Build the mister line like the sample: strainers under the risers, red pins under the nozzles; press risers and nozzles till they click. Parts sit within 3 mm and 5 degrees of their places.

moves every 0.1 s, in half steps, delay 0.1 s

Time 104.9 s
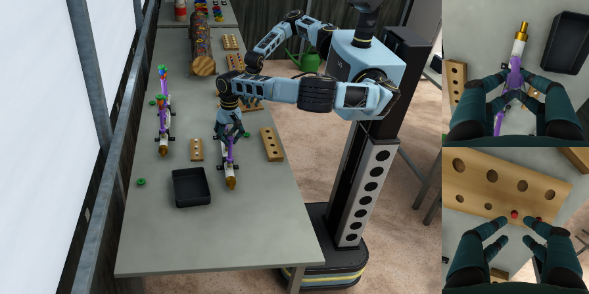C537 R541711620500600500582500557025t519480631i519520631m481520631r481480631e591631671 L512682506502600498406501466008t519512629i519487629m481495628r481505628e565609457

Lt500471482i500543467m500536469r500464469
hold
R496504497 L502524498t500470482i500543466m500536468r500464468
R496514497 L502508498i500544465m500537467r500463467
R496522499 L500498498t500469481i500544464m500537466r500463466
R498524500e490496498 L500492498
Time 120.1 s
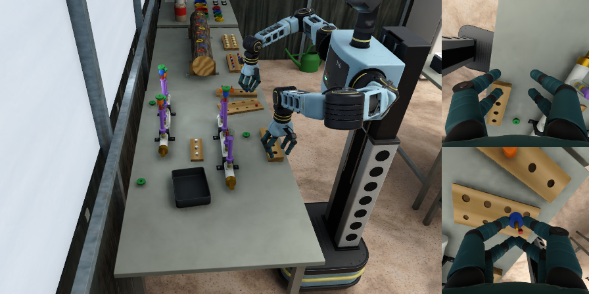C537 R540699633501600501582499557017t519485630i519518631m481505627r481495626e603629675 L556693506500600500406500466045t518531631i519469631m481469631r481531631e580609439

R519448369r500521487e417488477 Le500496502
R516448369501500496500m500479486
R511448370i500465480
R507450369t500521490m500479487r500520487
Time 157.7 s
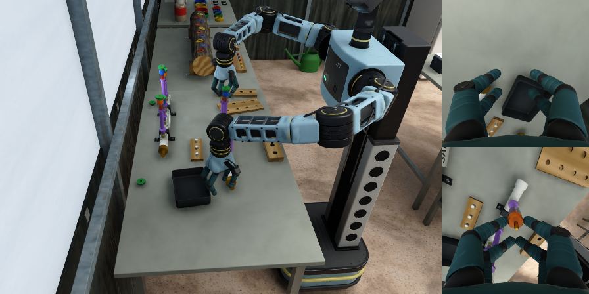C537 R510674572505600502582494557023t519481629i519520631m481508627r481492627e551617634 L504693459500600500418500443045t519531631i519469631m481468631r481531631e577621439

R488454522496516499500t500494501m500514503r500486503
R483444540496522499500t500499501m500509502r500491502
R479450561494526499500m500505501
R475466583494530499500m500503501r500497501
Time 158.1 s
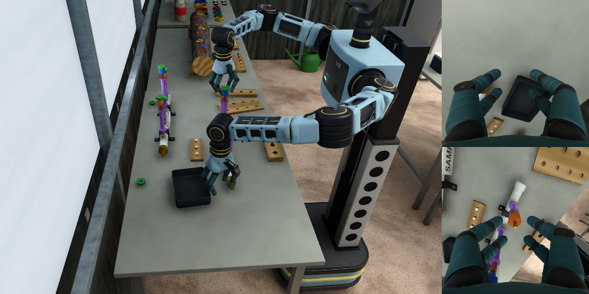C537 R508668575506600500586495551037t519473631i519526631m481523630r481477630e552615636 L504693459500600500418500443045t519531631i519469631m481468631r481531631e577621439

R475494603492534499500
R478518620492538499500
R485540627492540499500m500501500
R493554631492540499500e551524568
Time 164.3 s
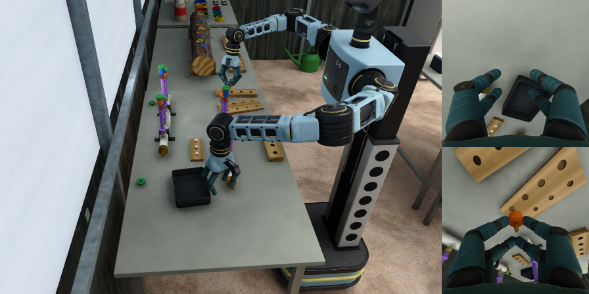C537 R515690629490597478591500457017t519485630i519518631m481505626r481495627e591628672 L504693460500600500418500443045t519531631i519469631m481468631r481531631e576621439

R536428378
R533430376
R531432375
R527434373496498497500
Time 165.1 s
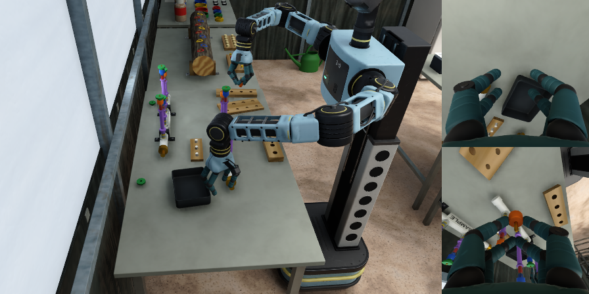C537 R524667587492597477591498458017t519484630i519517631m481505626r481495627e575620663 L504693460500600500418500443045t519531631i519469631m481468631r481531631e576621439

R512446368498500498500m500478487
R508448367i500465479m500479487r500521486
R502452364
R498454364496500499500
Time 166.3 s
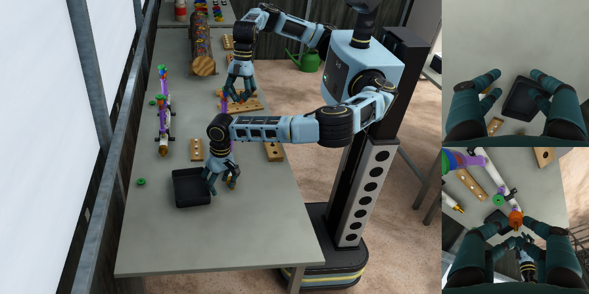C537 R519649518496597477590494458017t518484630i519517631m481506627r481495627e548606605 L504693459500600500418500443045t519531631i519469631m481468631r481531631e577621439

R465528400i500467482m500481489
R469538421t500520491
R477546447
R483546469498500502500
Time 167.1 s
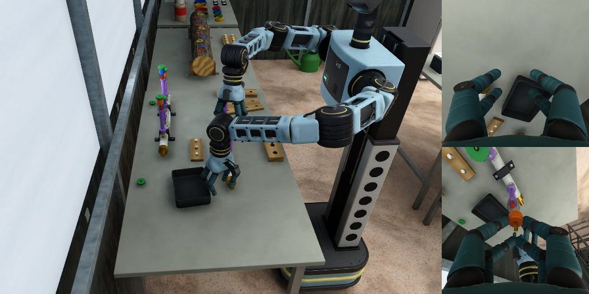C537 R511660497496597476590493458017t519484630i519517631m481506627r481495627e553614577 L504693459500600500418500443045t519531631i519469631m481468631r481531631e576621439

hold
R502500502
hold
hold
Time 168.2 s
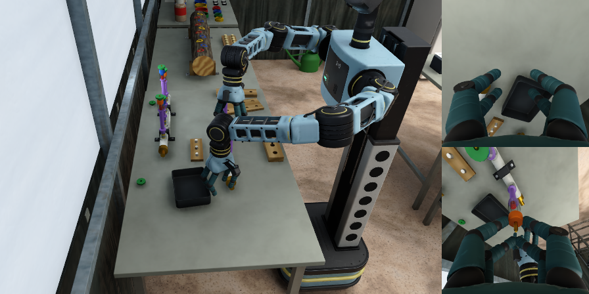C537 R511660498496597475590493458017t519484630i519517631m481506627r481495627e553614577 L504693459500600500418500443045t519531631i519469631m481468631r481531631e576621439

hold
hold
R504502503500500502500
R502508500501500504500
R502516502
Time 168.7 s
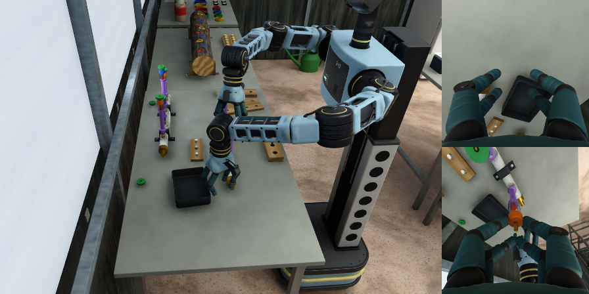C537 R511661498495597476591494458017t519484630i519517631m481506627r481495627e553614578 L504693459500600500418500443045t519531631i519469631m481468631r481531631e576621439

R502520500
R504520503500500502500
R504520503
R504526501
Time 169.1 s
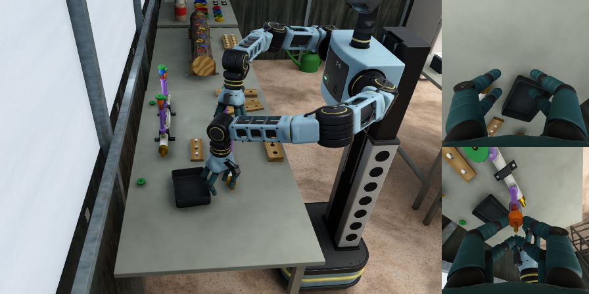C537 R511663498494597476591495458017t519484630i519517631m481506627r481495627e552615578 L504693459500600500418500443045t519531631i519469631m481468631r481531631e576621439

R502534498
R500538498t500521490m500480488
R501542496t500523489i500466481m500478486r500521486
R500534498t500524488i500464479m500476484r500524484
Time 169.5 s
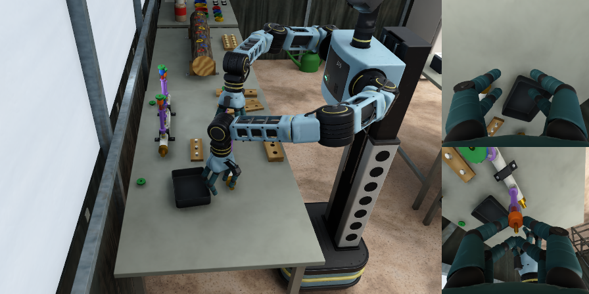C537 R511666498493597476591496458017t518484629i519517630m481506627r481495627e552616578 L505693459500600500418500443045t519531631i519469631m481468631r481531631e576621439

R500534498t500527486i500460474m500473480r500527480
Rt500529485i500458471m500470477r500530477
Rt501530483i500456468m500468474r500532474
Rt501531483i500455467m500467473r500532473
Ri500454466m500467472r500533472
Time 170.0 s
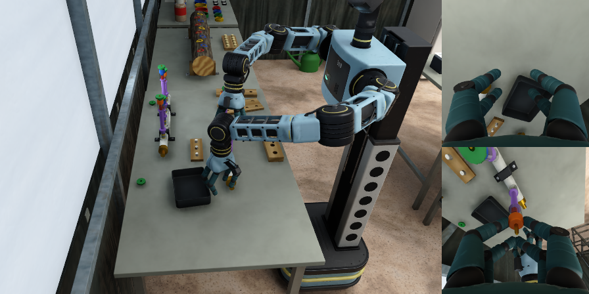C537 R511666498494597477590496458016t518485628i519517630m481505627r481496627e553617577 L505693459500600500418500443045t519531631i519469631m481468631r481531631e576621440

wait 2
R500514498
R502500500
R502494502
R502492502
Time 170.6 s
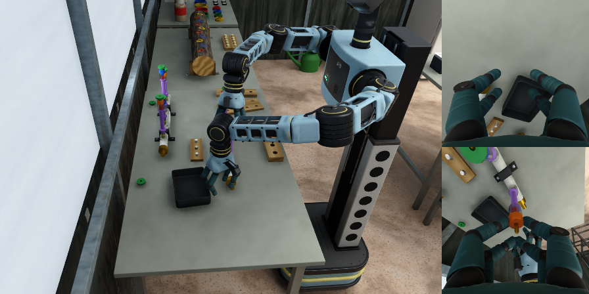C537 R511666498494597477591496458016t519485629i519517630m481505627r481496627e553617577 L504693459500600500418500443045t519531631i519469631m481468631r481531631e576621440

R504492503
Rt500530483i500455467m500468474r500531474
Rt500529484i500455468m500469475r500531475
Rt500528485i500456470m500470477r500530477
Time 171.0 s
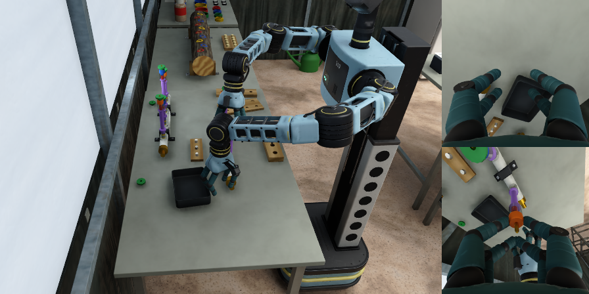C537 R511665498494597476591496458016t519485629i519518630m481505627r481496627e552616579 L504693459500600500418500443045t519531631i519469631m481468631r481531631e577621439

Ri500457471m500471478r500529478
Rt500527486i500458472m500472479
R504496503t500515494i500476489m500484491r500516491
R504498503t500500499i500500499m500499500r500501500
Rt500498500i500502500m500502500r500498500
Rt500496500i500504500m500504500r500496500
R505494505t500491501i500508500m500513501r500487501
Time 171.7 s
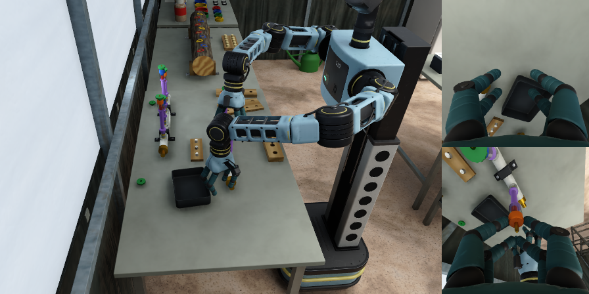C537 R511665498493597476591496458022t519482630i519520631m481507628r481493628e552616579 L504693459500600500418500443045t519531631i519469631m481468631r481531631e577621439

R508482510502502498500t500489501m500515502r500485502
R512466524504504499500t500494501i500504500m500514503r500486503
R516448548509506497500t500499501m500509502r500490502
R511438575511508496500t500498500i500502500m500508501r500491501
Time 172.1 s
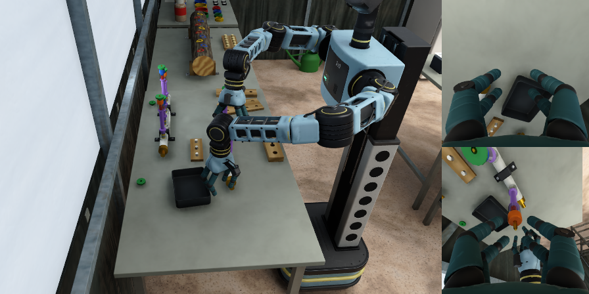C537 R512663499494597477590495457038t519473631i519527631m481520629r481480629e552614580 L504693459500600500418500443045t519531631i519469631m481468631r481531631e577621439

R496434601515510497500t500498500m500506501r500494501
R477436616515510495500i500502500
R460442623518512493500
R447448623518512493500r500499500
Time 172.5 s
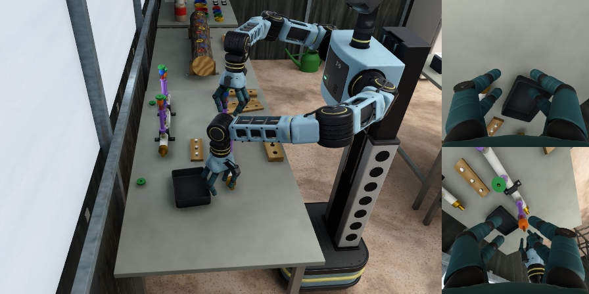C537 R512652513494599484588497452041t519471631i519528631m481528631r481472631e550608590 L504693459500600500418500443045t519531631i519469631m481468631r481531631e576621439

R439456623518512493500
R440460619516510493500
R447462612516510493500
R463466595513508494500
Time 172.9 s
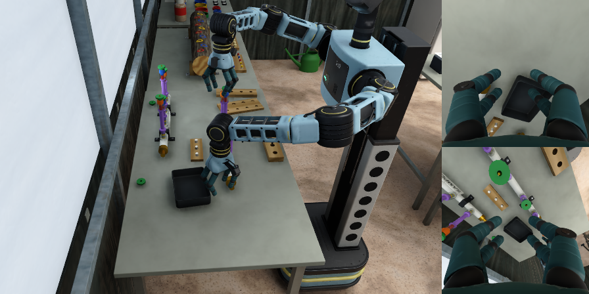C537 R502644533498600493584498446041t519471631i519529631m481529631r481471631e550604597 L504693459500600500418500443045t519531631i519469631m481468631r481531631e577621439

R477470571
R488478547506504499500
hold
hold
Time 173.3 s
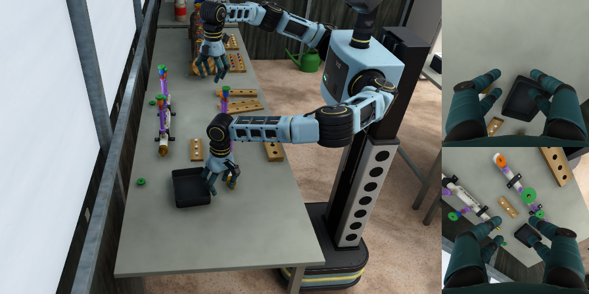C537 R496639547500600499582499443041t519471631i519529631m481529631r481471631e550602599 L504693459500600500418500443045t519531631i519469631m481468631r481531631e577621439

R503498505
hold
hold
B502499500
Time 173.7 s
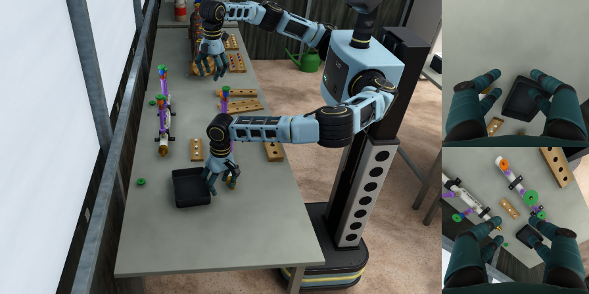C537 R496638547500600500582500443041t519471631i519529631m481529631r481471631e550602599 L504693459500600500418500443045t519531631i519469631m481468631r481531631e577621439

B509496500
B518492501
B528489501
B536485500
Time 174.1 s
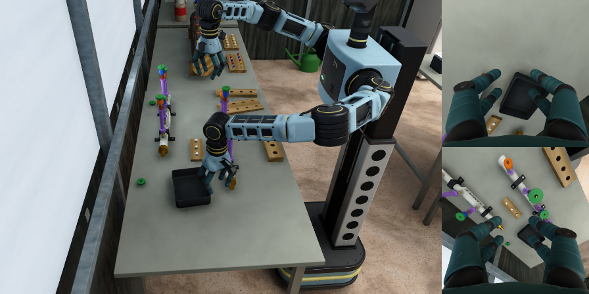C537 R492638549500600500582500443041t519471631i519529631m481529631r481471631e546602600 L500693461500600500418500443045t519531631i519469631m481468631r481531631e573621441

B542482500
B546481501
B548481501
B548480501
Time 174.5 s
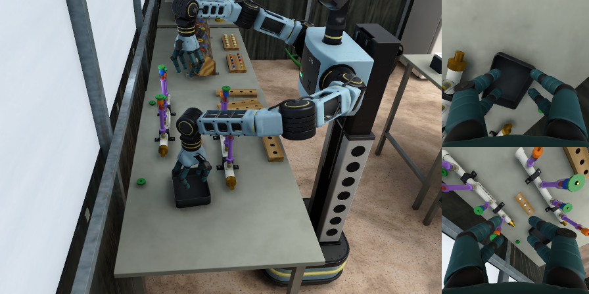C537 R471639555500600500582500443041t519471631i519529631m481529631r481471631e528603606 L480693467500600500418500443045t519531631i519469631m481468631r481531631e555621446

B546481501
B542483501
B536485500
B529488500
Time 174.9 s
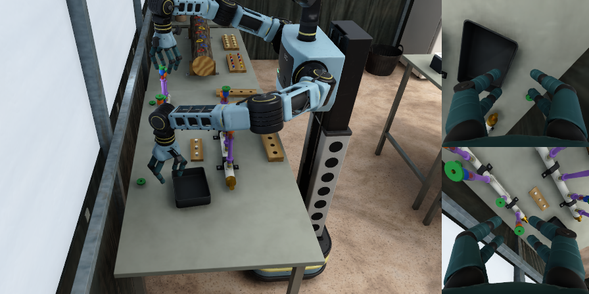C537 R451639561500600500582500443041t519471631i519529631m481529631r481471631e507602612 L460694473500600500418500443045t519531631i519469631m481468631r481531631e535621452

B520492500
B510496500
hold
hold
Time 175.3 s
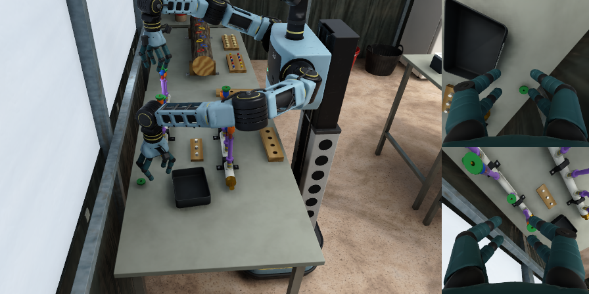C537 R443639563500600500582500443041t519471631i519529631m481529631r481471631e498602616 L452693475500600500418500443045t519531631i519469631m481468631r481531631e525621455

hold
hold
hold
hold
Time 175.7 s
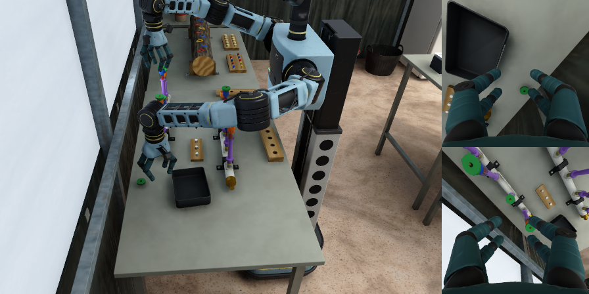C537 R444638563500600500582500443041t519471631i519529631m481529631r481471631e498602615 L453693475500600500418500443045t519531631i519469631m481468631r481531631e525621455

hold
hold
R501502516498502500500
R496506536496502501500
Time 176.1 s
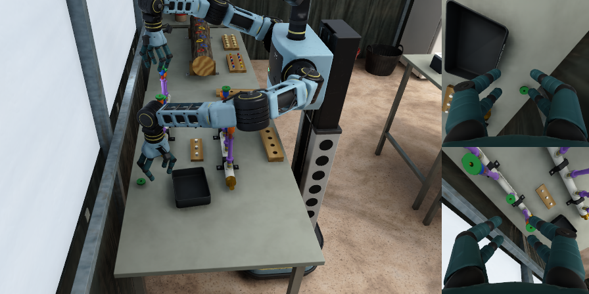C537 R444638563500600500582500443041t519471631i519529631m481529631r481471631e498602615 L453693475500600500418500443045t519531631i519469631m481468631r481531631e525621455

R488510565494504501500
R484514591491506503500
R482518613487510502500
R479524626486510501500
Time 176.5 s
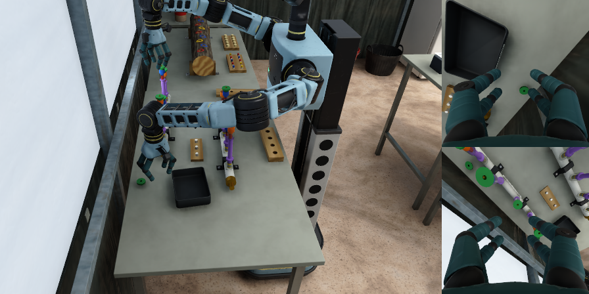C537 R441640574499600496581498441041t519471631i519529631m481529631r481471631e497603625 L453693475500600500418500443045t519531631i519469631m481468631r481531631e525621455

R476528634485512503500
R476532636487512504500 L502498502
R474536633487514504500 L497498504502498500500
R477540630487512504500 L492498509504498503500
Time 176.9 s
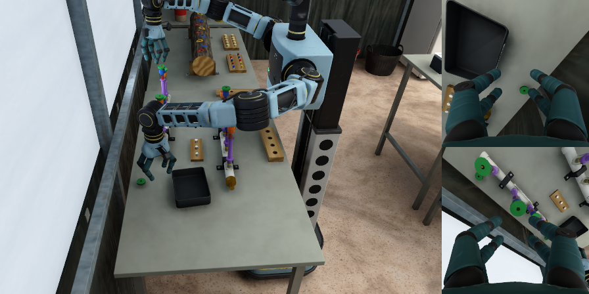C537 R437645596497599487576494436041t519471631i519529631m481529631r481471631e499607644 L453693475500600500418500443045t519531631i519469631m481468631r481531631e525621455

R475550628487514506500 L485500514507496505500
R476558624486514508500 L478504520509494508500
R476568620488514508500 L469514523512490510500
R480574610488514508500 L464524528516488513500
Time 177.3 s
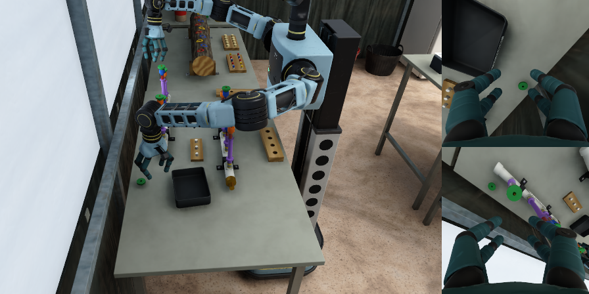C537 R432654617492598480571491430041t519471631i519529631m481529631r481471631e504614659 L449694478497600504420500440045t519531631i519469631m481468631r481531631e524622456

R483582594490514508500 L462536530520486516500
R484588578492514509500 L460542531521484518500
R487600561494514511500 L460542529521484520500
R488612545494514511500 L460540529521484520500
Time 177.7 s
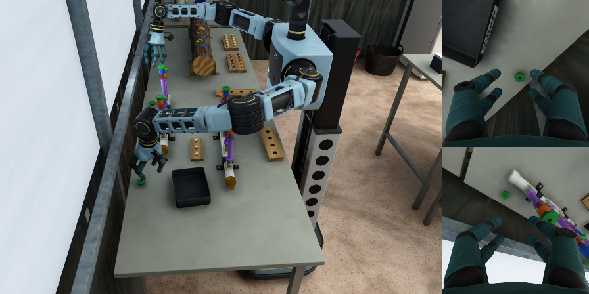C537 R428668632486596475566490426041t519471631i519529631m481529631r481471631e509621667 L442700483488598514425500434045t519531631i519469631m481468631r481531631e522626458

R487620526496514511500e508542514 L462536528519486520500
R486620510498512510500e500536500 L464532528517486517500
R481618494500508510500 L469526525513488517500
R475614481501504508500 L474522520512490514500
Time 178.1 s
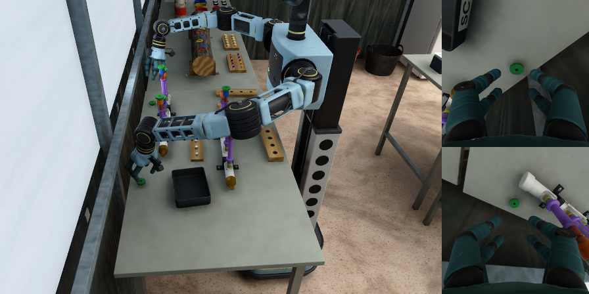C537 R425689637479594474561492421041t519471631i519529631m481529631r481471631e511628670 L435706488476594523431500428045t519531631i519469631m481468631r481531631e521631460

R474602473503502507500 L479518516510492512500
R477586469503502507500 L483516513508494510500
R481566468 L490514510507494507500
R487548471504500503500 L495512507505496507500
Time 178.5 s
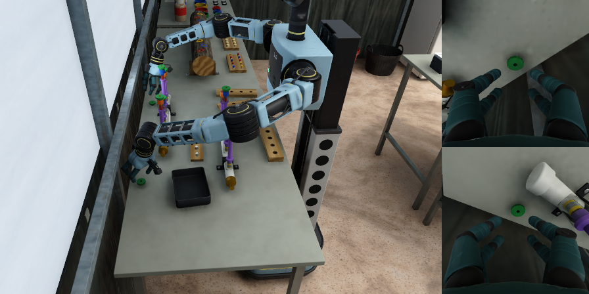C537 R420706633475593475560494420041t519471631i519529631m481529631r481471631e507635666 L431709491469591527434500425045t519531631i519469631m481468631r481531631e520634461

R492532478 L497508504503496505500
R495520483504500501500 L500506502
R498512489 L502502500
hold
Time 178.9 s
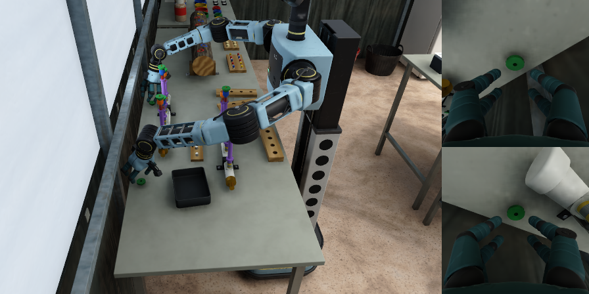C537 R419711629475594476560496420041t519471631i519529631m481529631r481471631e505638661 L430711492467590528436500424045t519531631i519469631m481468631r481531631e520636461

hold
hold
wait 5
R503498496
hold
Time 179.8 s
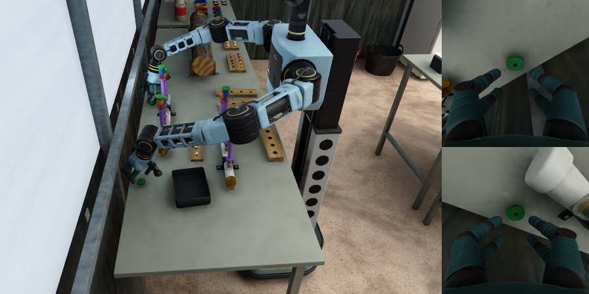C537 R418712629474594477560497420041t519471631i519529631m481529631r481471631e504638660 L430711492467590528436500423045t519531631i519469631m481468631r481531631e520636461

hold
hold
hold
R504508499
R504516499
